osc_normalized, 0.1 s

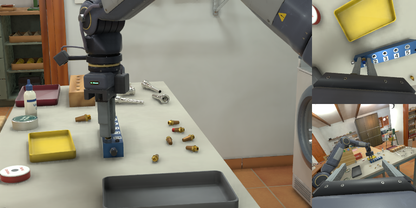R 338 -66 341, 31 95 -7, 92 -32 -22, 110. L 553 475 49, 0 0 -100, 89 -46 0, 16. Camera -445 599 353, 95 -21 -25, -22 -97 -2

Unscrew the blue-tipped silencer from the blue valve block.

[0.000, 0.000, 0.000, 0.000, 0.000, 0.000, -1.00, 0.000, 0.000, 0.000, 0.000, 0.000, 0.000, 0.99]
